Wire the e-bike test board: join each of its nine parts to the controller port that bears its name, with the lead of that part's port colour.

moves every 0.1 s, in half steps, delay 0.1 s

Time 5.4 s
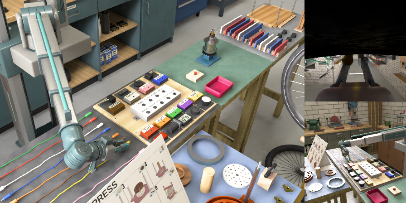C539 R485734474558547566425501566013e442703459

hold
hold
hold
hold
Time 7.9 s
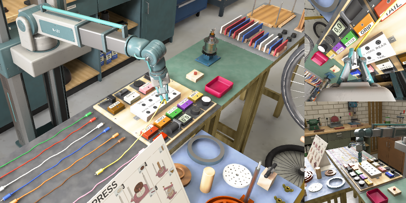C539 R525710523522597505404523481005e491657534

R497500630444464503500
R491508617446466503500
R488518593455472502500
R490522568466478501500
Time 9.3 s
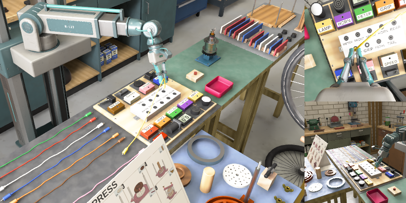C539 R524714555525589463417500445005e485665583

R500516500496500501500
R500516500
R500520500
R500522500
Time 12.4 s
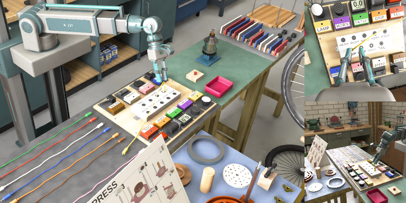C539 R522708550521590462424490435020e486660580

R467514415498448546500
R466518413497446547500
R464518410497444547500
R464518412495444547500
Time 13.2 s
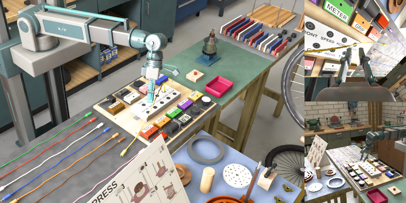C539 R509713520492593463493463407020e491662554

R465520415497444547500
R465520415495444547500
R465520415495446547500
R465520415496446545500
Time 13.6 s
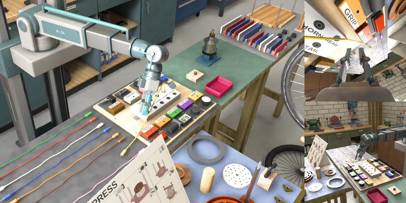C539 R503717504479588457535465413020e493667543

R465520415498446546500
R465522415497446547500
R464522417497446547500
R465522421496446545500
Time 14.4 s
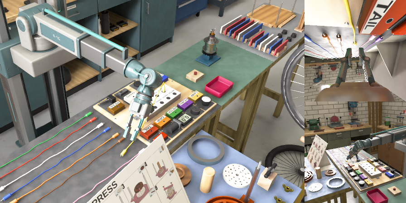C539 R492724477470572438588497453020e489681528

hold
hold
hold
hold
R496506494497502501500
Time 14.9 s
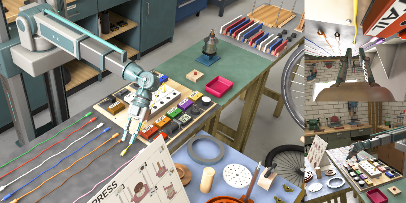C539 R491726475470571436591500458020e488684527

R492512487
R485522476495506503500
R483526469495506503500
R486528472495506503500
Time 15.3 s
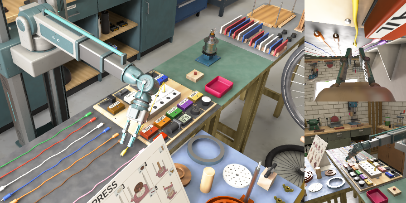C539 R489728473468569435590500456020e488686525

R490526480
R493522489
R496514494
hold
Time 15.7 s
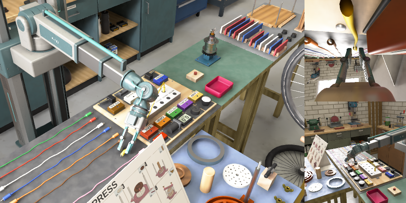C539 R487733469466568435589500454020e487691522

hold
R500502500500500500480
hold
hold
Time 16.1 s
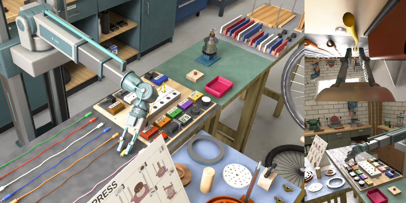C539 R487733469466568435589500454019e487691522

hold
hold
hold
hold
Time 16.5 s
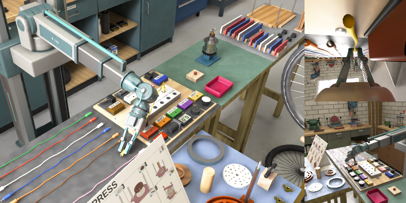C539 R487733469466568435589500454011e487692522

hold
R501490503501502498500
R506480506501504496500
R516458516502510488500
R527440526503518478500
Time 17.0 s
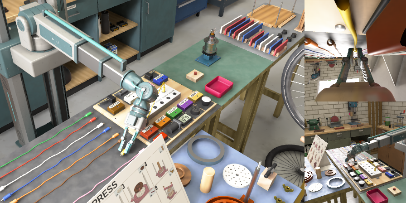C539 R487732469466568435588499453011e487690522

R546430545507528466500
R562432560508536456500
R577446578511542449500
R587464588511544447500
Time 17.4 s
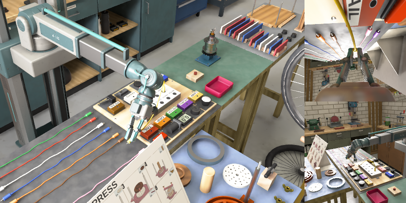C539 R494721476470576442579486440011e492677524

R591478595512546445500
R592486598512546445500
R591492600512546445500
R591492600510544444500
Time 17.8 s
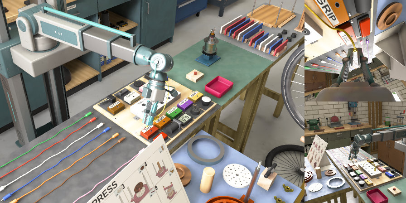C539 R510716492483587454551468420011e499667532

R591494600510544444500
R589494601510546444500
R587494600512546443500
R588494603512546443500
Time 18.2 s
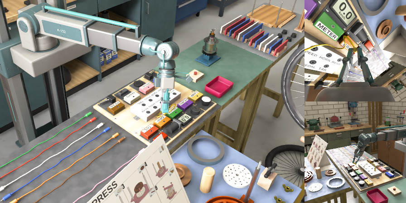C539 R526714510502592461515462409011e503663544

R588494603512544443500
R586496602510544444500
R585498601510544444500
R584500603510544444500
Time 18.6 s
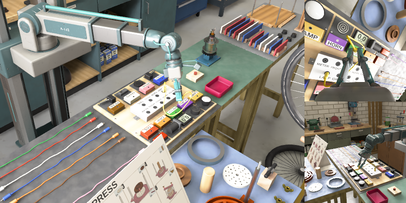C539 R542713528523590464477469408011e506664559

R578508597512544445500
R570516588511542449500
R553528568510534457500
R537532548507526466500
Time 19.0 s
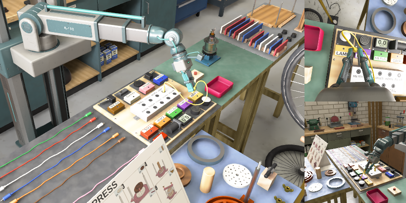C539 R556714546542582460445487417011e508669575

R519530525505516478500
R507524511502510488500
hold
hold
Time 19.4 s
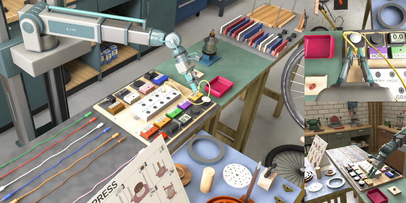C539 R561720552549576457434500425011e509676582

hold
hold
R499504496501500498500
R500508494499500497500
R499512496
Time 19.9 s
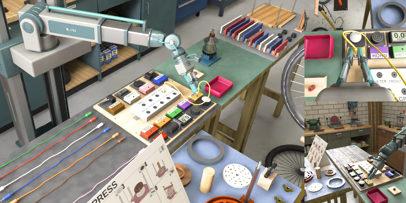C539 R561721552550575457434500425011e508677582

R501516498
R500520500
R500522500
R500522500
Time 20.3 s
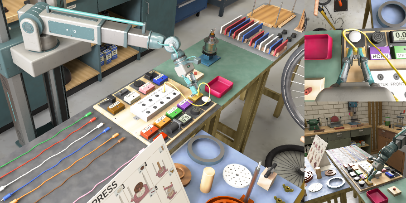C539 R561723551551574456434500425011e508679582

R499524502
R499524502
hold
hold
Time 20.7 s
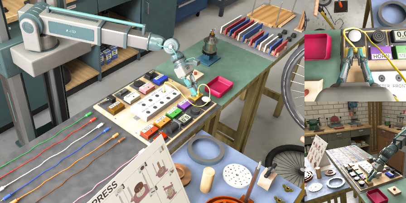C539 R561725551551573455434500425011e507682582

R500508500
R500500500
R499498502
hold
R499496502
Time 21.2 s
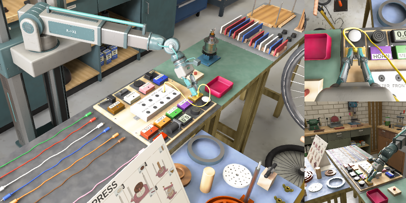C539 R561725551550574456434500425011e508681582

hold
hold
R499498502500500500510
R499498502500500500509
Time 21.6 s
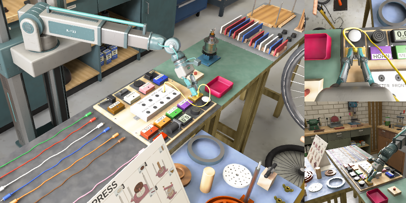C539 R561725551550575456434500425011e508681582

hold
hold
R497496501
R492488506
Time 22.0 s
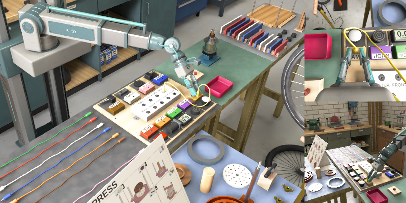C539 R561724552550575456434500425020e508680582

R482474515
R470458526
R459440535503500499500
R448424542504502499500
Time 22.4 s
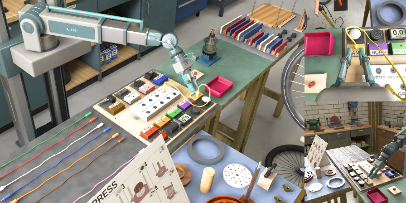C539 R557719555550575456434500425020e505677584

R442412548513506500500
R438404553521512501500
R436398555531518502500
R431392555541524503500
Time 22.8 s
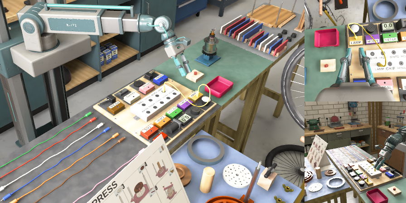C539 R547703563548578461430507429020e496663590

R429394548547526503500
R430402534552528502500
R432422503552528502500
R435444466552530502500
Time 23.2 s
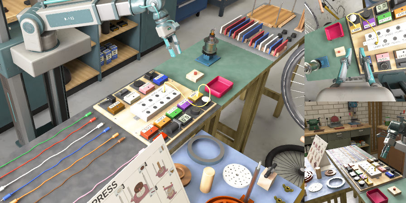C539 R535685571542588477420524445020e488644590

R438470425552530502500
R441494390552530502500
R443508367551528504500
R442514357551528504500
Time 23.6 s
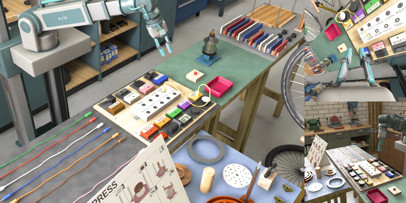C539 R524680558539592499412537470020e481635571

R441516354550528502500
R440516356550528502500
R439518358549528504500
R441518359549530504500
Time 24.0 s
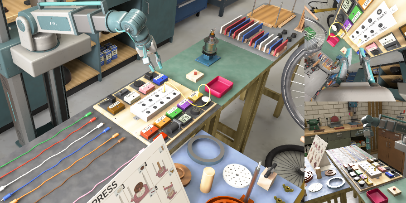C539 R513683532539590521409540498020e473638539

R437528364549530504500
R434538373549530504500
R427556388549528504500
R422576405550528502500
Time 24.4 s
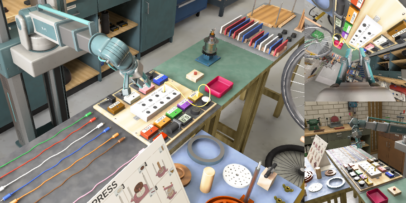C539 R502688508543581541410535527020e463645508

R417592420550528502500
R413604431549528504500
R412608435549528504500
R411610439549528504500
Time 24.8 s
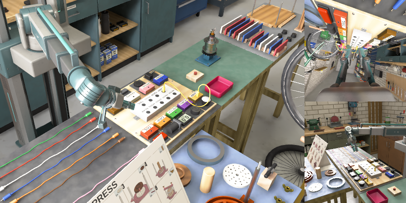C539 R487704494551566556416521551020e448665486

R418602443546526502500
R432590452537522504500
R451570465527516502500
R469548479516510501500
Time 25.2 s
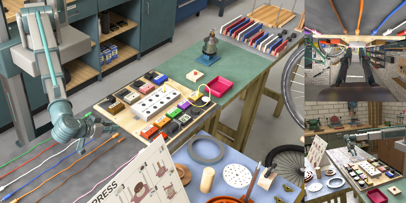C539 R473722484559550563426504567020e432688473

R482526490
R492512497504502501500
R498502499
hold
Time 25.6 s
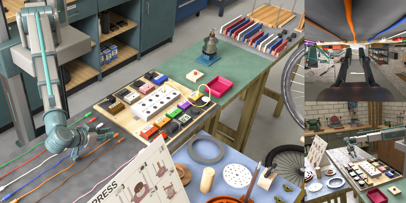C539 R470727482561547564428500569020e427696470

hold
hold
R505510504
R511520510498498499500
R516530516
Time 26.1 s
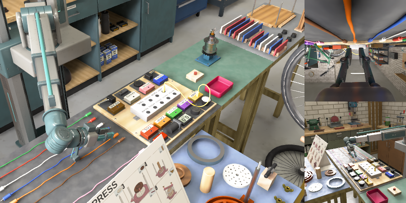C539 R470727482561547564428500569020e427697470

R516534516
R511530512
R506520506
hold
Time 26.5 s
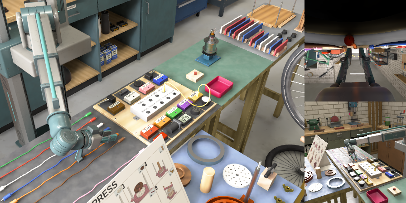C539 R473733485561547564427500569020e429701472

R500504500
hold
R500502500499500502480
hold
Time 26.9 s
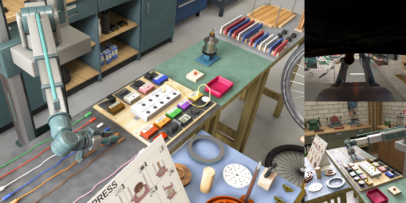C539 R473734485561547564427501569020e430702472

hold
hold
hold
hold
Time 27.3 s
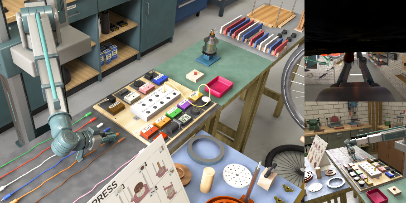C539 R473734485560548564427500569006e430702472

hold
hold
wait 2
R502492501498498499500
R505480504496498501500
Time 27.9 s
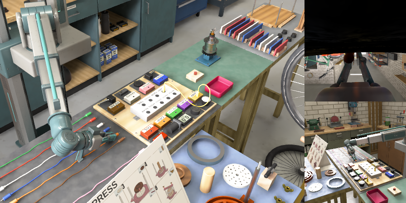C539 R473734485560548564427500569005e430702472

R512458514489494503500
R521436526477488505500
R535414541464480507500
R547398555455476510500
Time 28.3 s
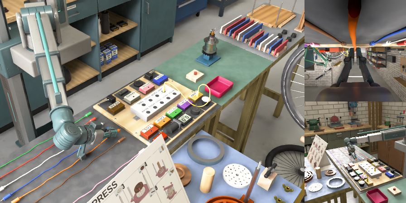C539 R475728487557553563425503566005e433694475

R551392567448472512500
R550396578446470512500
R545410593444470511500
R543426607444470511500
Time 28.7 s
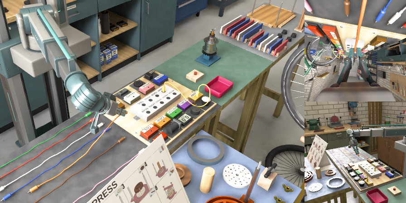C539 R483709498543574551414515549005e446668491

R543444617441470512500
R550458624443470513500
R561466621443468513500
R576470615444468511500
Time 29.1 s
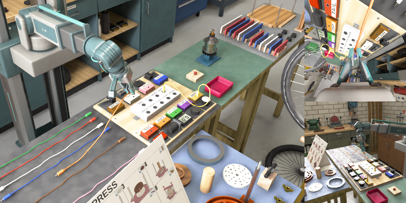C539 R491698518529592528406522525005e458651521

R588474603444468511500
R595484590444470511500
R588506571443470513500
R574532556441470512500
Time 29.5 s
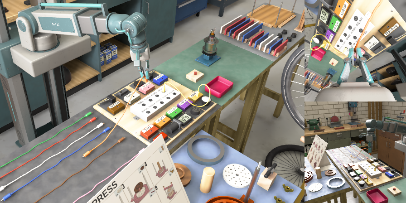C539 R506693537519598499402519499005e475644551

R551564542444470511500
R530588531448472510500
R512590521457476509500
R504580512467482506500
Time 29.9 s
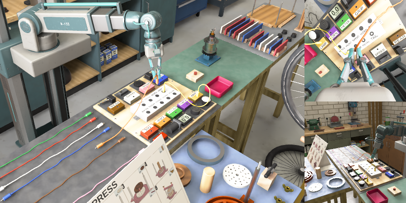C539 R516703546514594468403507477005e485654572

R500556506480488504500
R499534504489494503500
R499516502
hold
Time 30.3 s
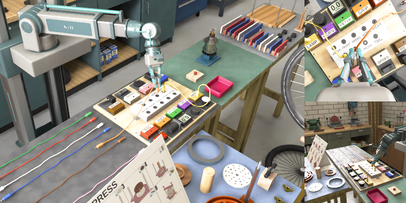C539 R517714547515588455405499468005e484666580

hold
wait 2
R503504499
R503508499
R500514500
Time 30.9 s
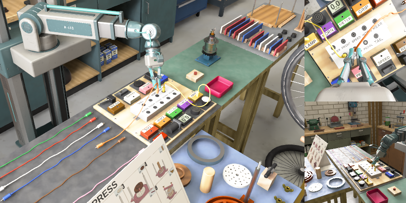C539 R517715548514588454405499467005e485667580

R500518500
R500522500
R500524500
R500524500
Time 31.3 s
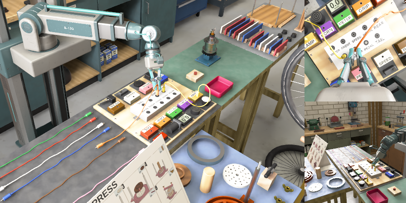C539 R517717547515587454405499467005e485669581

R500524500
hold
hold
R500508500
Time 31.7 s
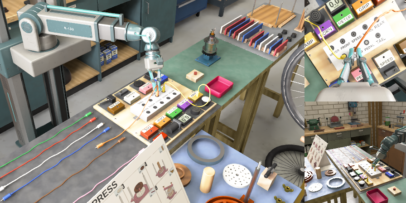C539 R517719547515587453405499467005e485670581

R500500500
R500498500
hold
hold
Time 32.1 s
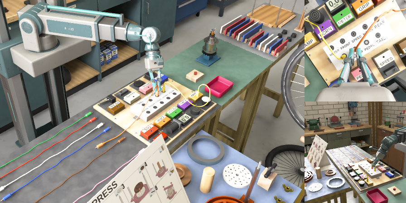C539 R517719547515588454405499467005e485670581

hold
hold
R500498500501500498514
hold
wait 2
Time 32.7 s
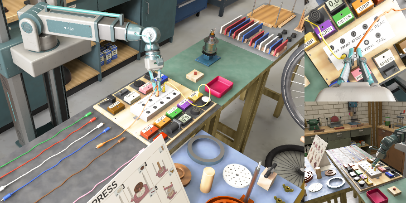C539 R517719547515588455405499467005e484669580

hold
hold
R499496504
R497486508
